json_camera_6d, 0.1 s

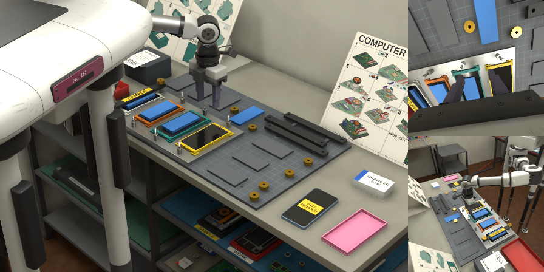R 12 -104 1984, 1 85 53, 69 37 -61, 53. Base. Camera 1929, -2 -84 -54
{"arm": {"position": [0.012, -0.104, 1.984], "rotation": [0.719, -0.378, 0.583, 0.695, 0.374, -0.614], "gripper": 0.053}, "base": [0.000, 0.000, 0.000]}

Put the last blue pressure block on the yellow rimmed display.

{"arm": {"position": [0.067, -0.116, 2.002], "rotation": [0.719, -0.382, 0.581, 0.695, 0.376, -0.613], "gripper": 0.053}, "base": [0.000, 0.000, 0.000]}
